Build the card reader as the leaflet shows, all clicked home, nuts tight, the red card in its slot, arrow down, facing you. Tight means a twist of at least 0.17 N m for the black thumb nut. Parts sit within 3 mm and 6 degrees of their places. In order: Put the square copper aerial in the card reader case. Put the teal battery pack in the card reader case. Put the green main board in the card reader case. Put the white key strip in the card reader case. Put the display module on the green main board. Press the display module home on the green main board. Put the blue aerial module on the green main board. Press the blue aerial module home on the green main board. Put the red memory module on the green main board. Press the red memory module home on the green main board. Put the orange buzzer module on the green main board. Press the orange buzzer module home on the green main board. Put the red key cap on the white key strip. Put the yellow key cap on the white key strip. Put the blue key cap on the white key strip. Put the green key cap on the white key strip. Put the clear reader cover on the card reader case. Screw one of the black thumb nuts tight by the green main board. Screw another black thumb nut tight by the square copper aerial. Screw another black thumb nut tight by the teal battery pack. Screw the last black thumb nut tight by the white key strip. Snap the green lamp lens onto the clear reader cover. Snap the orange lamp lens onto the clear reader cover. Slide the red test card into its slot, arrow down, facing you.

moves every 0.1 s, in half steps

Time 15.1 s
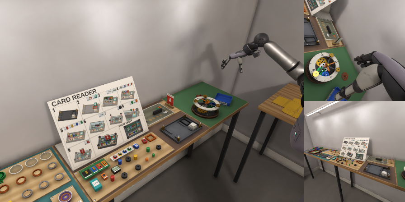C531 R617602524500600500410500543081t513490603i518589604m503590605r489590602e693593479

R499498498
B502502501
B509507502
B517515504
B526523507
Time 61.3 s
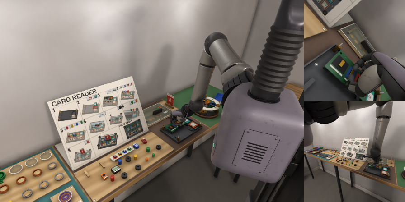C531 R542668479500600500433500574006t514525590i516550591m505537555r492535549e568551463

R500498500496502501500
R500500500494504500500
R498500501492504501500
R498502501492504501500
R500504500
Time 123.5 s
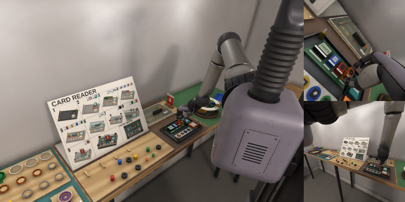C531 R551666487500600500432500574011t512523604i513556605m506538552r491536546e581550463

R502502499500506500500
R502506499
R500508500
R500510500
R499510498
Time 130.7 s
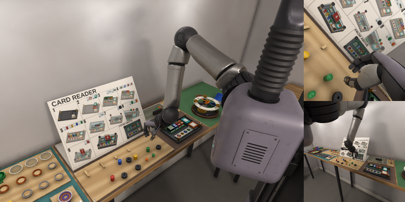C531 R505657437500600500434500575019t513524604i520556605m505557605r492534555e535544447

R421498391t500499500i500501500m500500501r500500501
R421498390t500498501r500500501
R422498389i500502501
R422498389
R422498389
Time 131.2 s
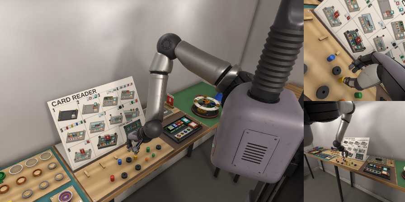C531 R488657414500600500433500574021t513523605i520557606m505556606r492534556e519547431

R421498391e454522427
R424500395
R429504402
R443516418
R459524440
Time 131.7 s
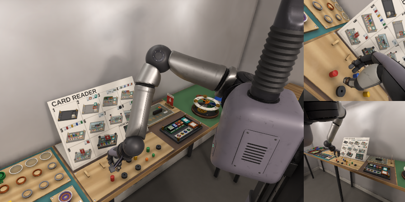C531 R473659393501600500433500575021t513523605i520556606m505556606r492534556e510553415

R476522468
hold
R499502496
hold
hold
hold
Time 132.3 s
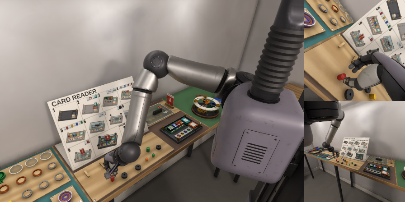C531 R471661390500600500433500574021t513523605i520556606m505556606r492534556e508557412

hold
R503500501
hold
hold
hold
R502510499500498500500
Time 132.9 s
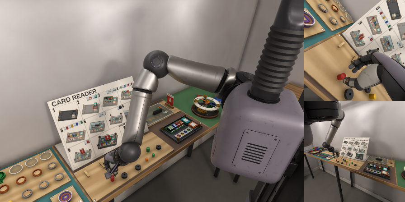C531 R471661390500600500433500574021t513523605i520556606m505556606r492534556e508557412

R504520499
R504530499
R504532499
R502528499
R501522497
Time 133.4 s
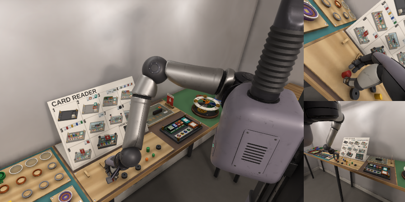C531 R472667391500600500433500574021t513523605i520556606m505556606r492534556e507561411

R499512498
hold
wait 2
Rt500505500i500495500m500495500
Rt500506500i500494500m500494500
Rt500506500i500494500m500494500
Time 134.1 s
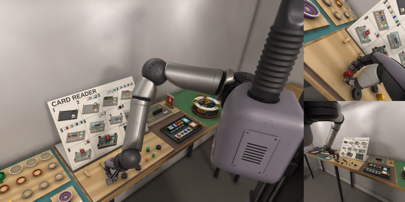C531 R471669390500600500432500574015t513526605i520553606m505553606r492534556e507563411

Rt500506500i500494500m500494500
Rt500501500i500499500m500494500
Rt500505499i500497499m500498499
R502500499t501510496i499495498m500497497r500500498
Rt501514495i499494498m500496497
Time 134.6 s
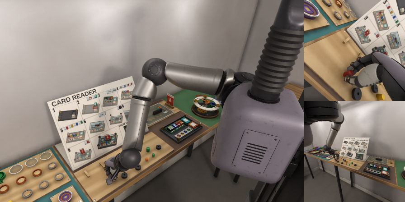C531 R472668390500600500432500574010t513527605i520550606m505550606r492534555e507563411

R502496499t501511496i499495498r500500497
R502482499
R503464501r500500498
R510444509r500500498
R522432522i499494498r500500498
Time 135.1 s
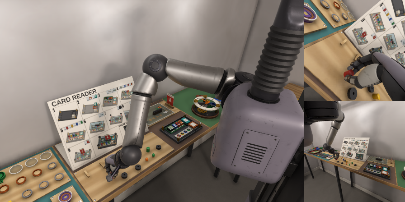C531 R472664391500600500433500574009t513529604i520550605m506550605r492534552e508558412

R544442550t501511497r500500498
R563460576r500500498
R578482594r500500498e540464575
R584492598t501512496i498493498m499494497r500501498e544476580
R586498600t501513496
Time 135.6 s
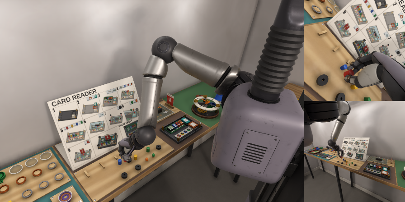C531 R485656407500600500432500574009t513529605i520550605m505550605r492534549e515548425

R587500602r500501499
R586500600r500501499
R586500600
R586498600
R586498600
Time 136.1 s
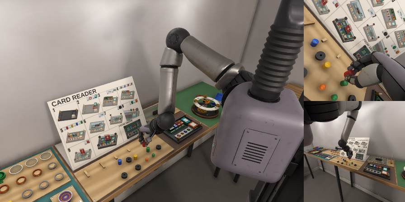C531 R503656429500600500432500574009t513529605i520550606m505550605r492536547e529544442

R589498596
R593498593
R602500584
R608500576
R613500565
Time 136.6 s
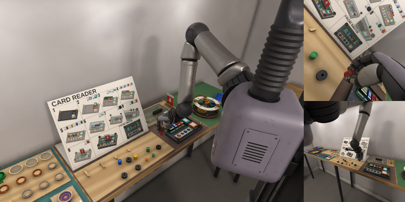C531 R524656450500600500432500574008t513529605i520550606m505550605r492536547e548541454

R612502557
R601514548
R585526539e561524524
R556538528
R530540515
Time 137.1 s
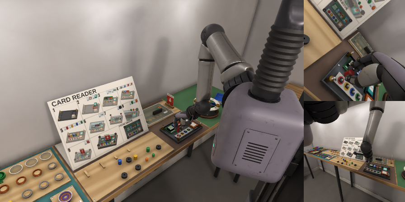C531 R544659459500600500433500574008t513529605i520550606m505550605r492536547e563544460

R513528506
R504514501
hold
hold
hold
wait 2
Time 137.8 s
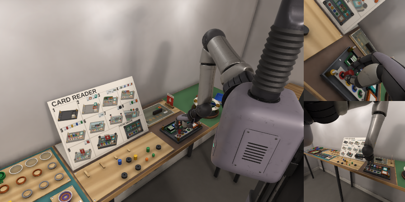C531 R546663461500600500433500574008t513529605i520550606m505550605r492536547e565548461

R497498497
hold
hold
hold
R499502498
R499502496
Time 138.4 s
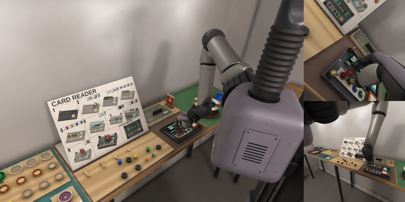C531 R546663461500600500433500574008t513529605i520550606m505550605r492536547e565548461

R499506496
R499508496
R499510498
R499510498
hold
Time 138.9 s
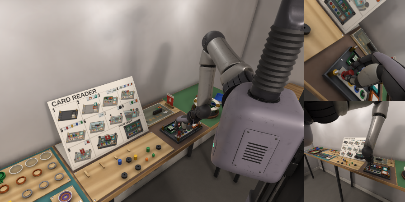C531 R546665461500600500433500574008t513529605i520550606m505550605r492536547e565550462

hold
hold
R499500498t501515494i498491496
R499504498t502522491i498487495m500490496
R499506498t503523490
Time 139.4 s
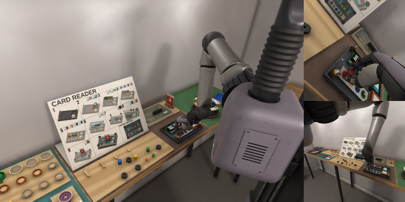C531 R546666461500600500433500574008t512529604i520550605m505550605r492536547e566551462

R499508498t503523490i498487495m500490495
R499510498m500489495
R500512500
R499512498
R499514498
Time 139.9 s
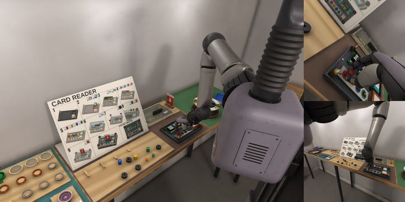C531 R546667461500600501433499574007t512529604i520549605m506550605r492536547e566552463

hold
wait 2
R499504498t502512496i499494498m499494498
R499496498t500501500i500500501m500499500
R499496498t500498500i500502500m500501500
R499494498t500497500i500503500m500503500
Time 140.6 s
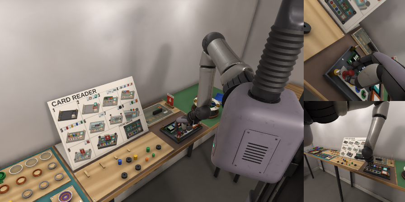C531 R546666461500600500433500574010t512528604i521550606m505550605r492536547e565551462

R496478495t500497499i500504499m500504499
R488460489t500495500i500506500m500506500r500499502
R468450473t501496500r500499504
R445452455i499503500r500499504
R422468438m500501500r500499505
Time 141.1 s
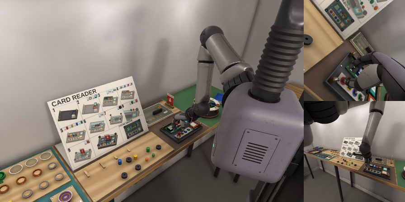C531 R543660458500600500433500574021t512522604i521556605m505556605r492535550e561544459

R409484429r500499504
R400494424500500500500
R400498422r500500502e427526478
R399498420
R399500420
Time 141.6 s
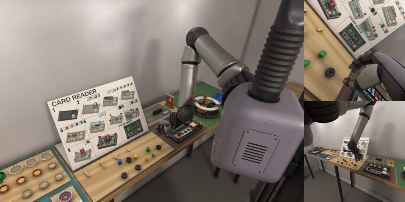C531 R523657443500600500433500574022t512522604i520557605m505557605r492534555e545546455

R399498420
R399500420
R404500423
R410504427
R428514442
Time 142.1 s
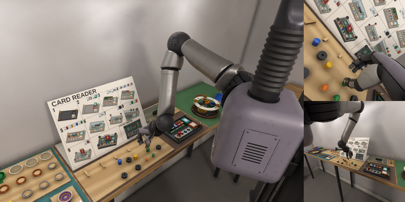C531 R501657426500600500433500574022t512522604i520557605m505557605r492534555e527549443

R447524457e463534470
R472522474e478528484
hold
hold
hold
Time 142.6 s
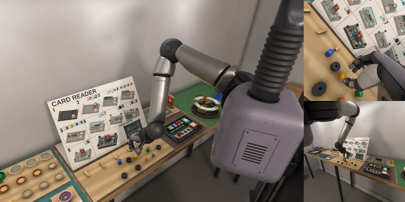C531 R492661419500600500433500574022t512522604i520557605m505557605r492534555e522553438

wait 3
R501498502
hold
hold
R501500497
R501500497
hold
R501500497
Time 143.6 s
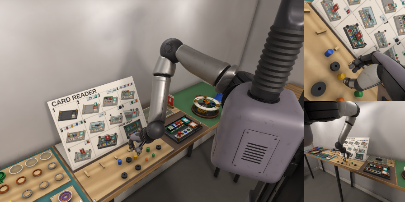C531 R492661420500600500433500574022t512522604i520557605m505557605r492534555e522553438

R501510497t501506499i500498500m500497499r500500499
R503520497t501500500i500501500m499500500r500500501
R503528497t501509498i500496499m500496499r500500499
R501530497t500498501i500500501m500501501r500500501
R501528497i500500501
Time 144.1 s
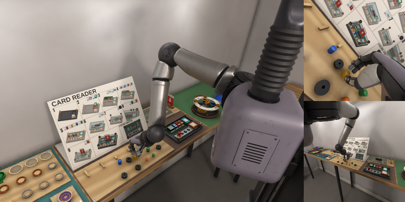C531 R493666419500600500433500574017t513526604i520555605m505555605r492534555e521557438

R499522498
R501514497i500501500
hold
hold
hold
Rt500505500i500494500m500495500
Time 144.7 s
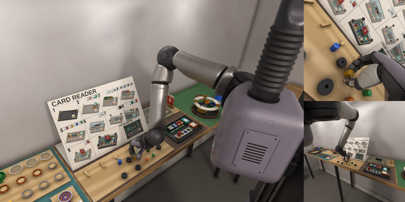C531 R493669419500600500433500574021t513523605i520556606m505556606r492534556e520560437

Rt500506500m500494500
Rt500506500i500493500m500494500
Rt500505500i500493500m500494500
Rt500502499i500497499m500499499
Rt500507497i499496498m500497498r500500499
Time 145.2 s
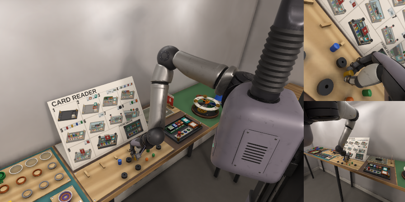C531 R493669419500600500433500574011t513526605i520549606m505550606r492534556e520560437

Rt501513495i499495497m500496497r500500497
Rt502515495i499494497m500494497
R500496500
R500482500t502513496i498493498r500500498
R502466499r500500498
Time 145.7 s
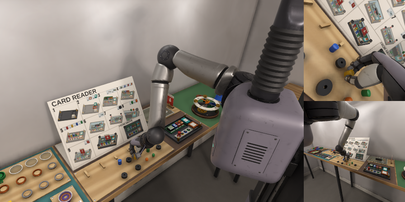C531 R493667420500600500433500574009t513529604i520550605m506550605r492534552e520559437

R510448505r500500498
R522436514
R545442533m499494498r500500498
R568458553
R588478567e577474560
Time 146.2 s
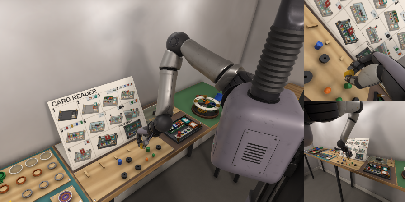C531 R499657425500600500432500574009t513529604i520550606m505550605r492534550e528548443

R596490573r500501498e584486562
R599496574
R599498574
R599500574
R599500574r500501499
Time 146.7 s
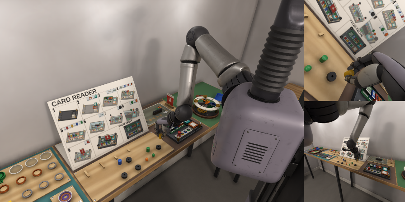C531 R520656442500600500432500574009t513529604i520550606m505550605r492535548e547545455

R599500574
R598500572
R598500572
R594502572
R582514563
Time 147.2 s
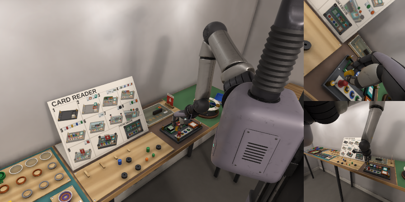C531 R543656459499600500433500574009t513529604i520550606m505550605r492536547e564541459

R568528551
R544538531
R525540517
R511528507
R503512501
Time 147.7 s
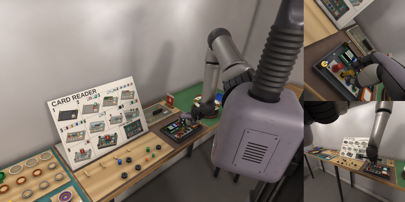C531 R551663465500600500433500574009t513529604i520550606m505550605r492536547e570547462

hold
hold
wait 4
R497500497
hold
hold
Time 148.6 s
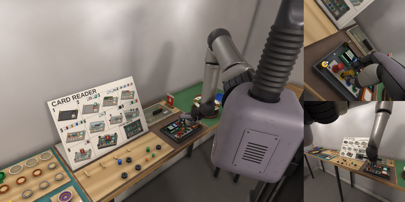C531 R551664465500600500433500574009t513529604i520550606m505550605r492536547e570547462

hold
R499500496
hold
R499504496
R499508496
R499510498
R499510498
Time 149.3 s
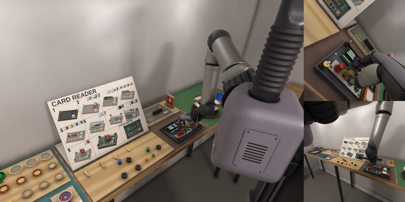C531 R551665465500600500433500574009t513529604i520550606m505550605r492536547e571549462

hold
hold
hold
R499500498t503515495i499491497m500493497
R499502498t504522491i498487495m500490495
R499506498t504523491m499489495
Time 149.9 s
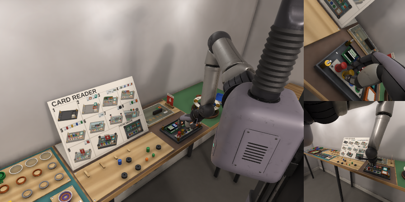C531 R551666465500600500433500574008t513529604i521549605m506550605r492536547e571550463

R499506498m499489494
R499508498
R499510498
R499512498
R499512498
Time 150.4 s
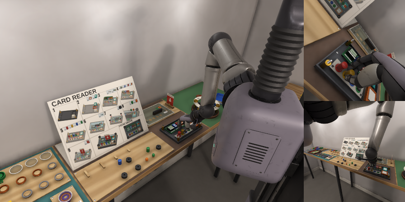C531 R551667465500600501433499574007t513529604i520549605m505549604r492536547e572551463

R499512498
hold
hold
R499504498t502512496i498494498m500495498
R499498498t500501500i500500501m500499500
R499498498t500498500i500501500m500501500
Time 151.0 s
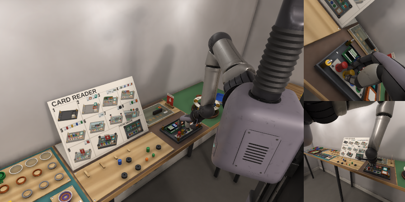C531 R551667465500600500433500574009t513528604i520549606m505550604r492536547e572551463

R499494498t500497500i500502500m500503500
R494478496t500497500i500504499m500504500e498478494
R488458489t500495499i500507499m500506500r500499502e487458487
R466448474t500496500r500499504e473452482
R441450457i500503500r500498505
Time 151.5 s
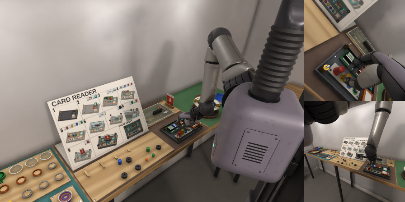C531 R549661463500600500433500574020t513523604i521556605m505556605r492535549e569545461

R416466440r500499505
R403482431r500499504
R397494425i499500500m501500501r500500503
R394498424
R394500424
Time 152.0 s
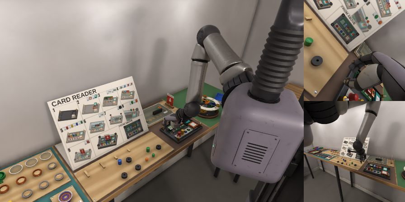C531 R531657451500600500433500574023t513521605i520556605m505557605r492534555e556545458

R394500424
R393500422
R393498422
R393498422e413516447
R395498421e420516445
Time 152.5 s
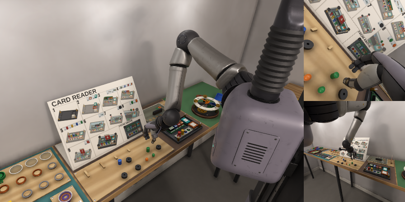C531 R505657433500600500433500574023t513521605i520557605m506557605r492534555e536548450

R395498421
R395498421
R399500424
R404504429
R424514443
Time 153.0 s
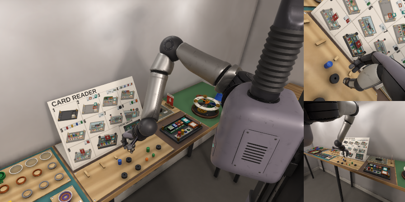C531 R483657417500600500433500574023t513521605i520557605m506557605r492534555e521551436

R445524457
R471522476
hold
hold
hold
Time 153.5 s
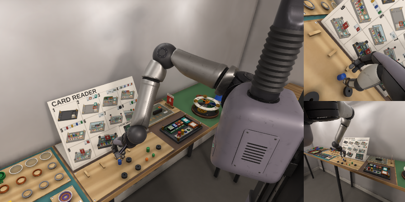C531 R476661412500600500433500574023t513521605i520557605m506557605r492534555e516556430

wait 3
R502498499
hold
hold
R502510499t500501500m500499500
R504522499
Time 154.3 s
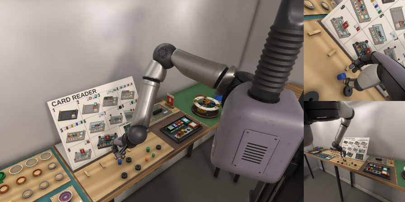C531 R476661412500600500433500574022t513522605i520557605m506557605r492534555e516556430

R504532499
R504532499
R501528497
R501522497
hold
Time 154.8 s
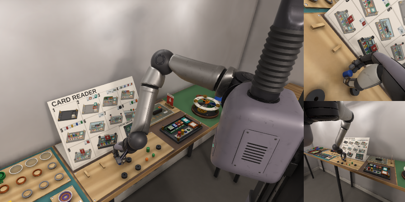C531 R476668412500600500433500574021t513522605i520557605m506556605r492534555e514561429

hold
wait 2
Rt500505500i500496500m500494500
hold
Rt500505500i500496500m500494500
Rt500505500i500496500m500494500
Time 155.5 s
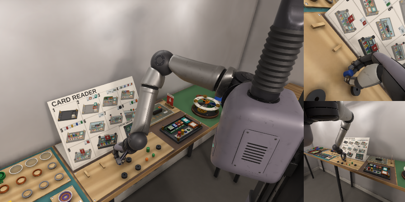C531 R476668412500600500433500574013t513526605i520553605m506551606r492534555e514562429

Rt500500499i500496500m500496500
Ri500495500m500499499
R500500500500502500500t500506498i500499499m499497498
Rt501513497i500499499m499495498r500500498
hold
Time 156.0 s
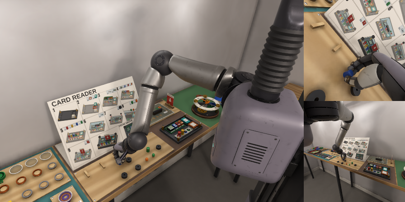C531 R476669412500600500433500574010t513527604i520551605m505548605r492534555e514562429

R501498497t501510498i499497499m500495498r500500497
R501490497i499495499
R501476497i499494498r500500498
R505456503r500500498e514466516
R516438509
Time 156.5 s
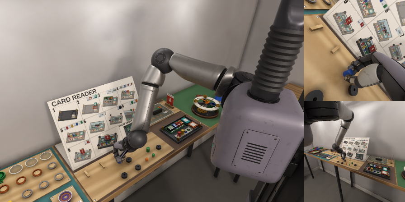C531 R476665412500600500433500574009t513529605i520551605m505548606r492534551e515559430

R535436524t500510497r500500498
R563448542r500500498
R586468560
R598486571r500501498
R603496573500500500500t501512496i498494498m500494497
